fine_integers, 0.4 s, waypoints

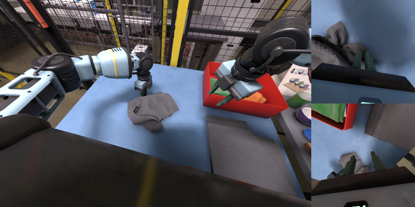R 478 -141 197, 10 10 -99, -81 -57 -14, 45. L 553 186 17, -20 3 -98, 96 -19 -20, 11. Base. Head 14 54. Camera 185 18 499, 56 14 -81, 25 -97 0
47759,-14068,19744,-26728,13740,-656,4536,55317,18631,1667,-23072,-18921,2103,1086,0,0,0,2512,9510

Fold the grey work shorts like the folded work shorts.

47764,-14065,19746,-26729,13739,-657,4536,56882,20126,4958,-23454,-19141,2259,544,-3,12,0,2508,9509
